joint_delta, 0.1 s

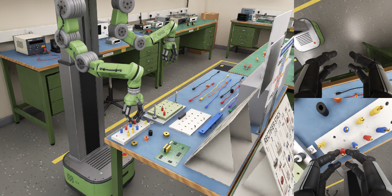R joints -2 -17 56 59 138 122 -100, 473 -181 835, 0 0 -100, -50 -87 0, 11, tips 18 -14 146, 18 13 147, -18 13 147, -18 -13 147. L joints 70 -13 59 66 121 146 -60, 220 580 921, 0 0 -100, 36 93 0, 30, tips 18 23 146, 18 -23 147, -18 -23 147, -18 23 147. Torso joints 760. Base. Camera 1146 -1034 1472, -52 74 -43, 81 58 3

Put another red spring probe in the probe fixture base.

R500499501501499502502489t500508497i500487495m500488495r500512495 L500500500500500500500501t500500501i500500500m500500500r500500500 B500500500
